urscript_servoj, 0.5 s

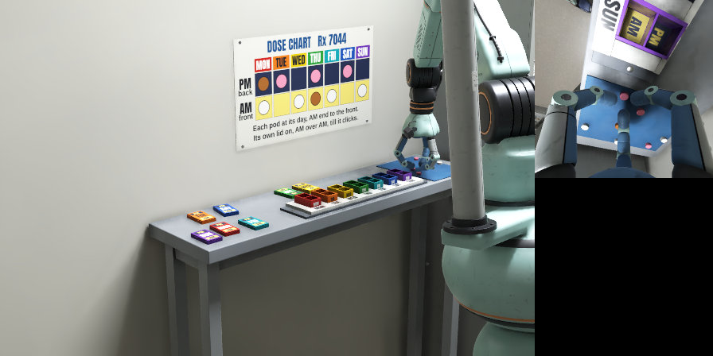R joints 32 36 100 7 37 -28, 422 -272 871, 1 0 -100, 99 -16 1, 22, tips 0 -19 132, 16 9 132, -17 10 132. Torso joints 280. Base. Camera -861 1261 1416, 75 -60 -28, -63 -78 -2
servoj([0.5501, 0.6351, 1.7471, 0.1136, 0.6430, -0.4800])
rq_move(215)
set_thumb([0.000, -0.019, 0.132])
set_index([0.016, 0.009, 0.132])
set_middle([-0.017, 0.010, 0.132])
set_torso([0.280])
set_base([0.000, 0.000, 0.0000])

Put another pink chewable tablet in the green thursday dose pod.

servoj([0.5472, 0.6641, 1.7485, 0.1183, 0.6111, -0.4830])
rq_move(217)
set_thumb([0.000, -0.016, 0.132])
set_index([0.014, 0.009, 0.132])
set_middle([-0.015, 0.009, 0.132])
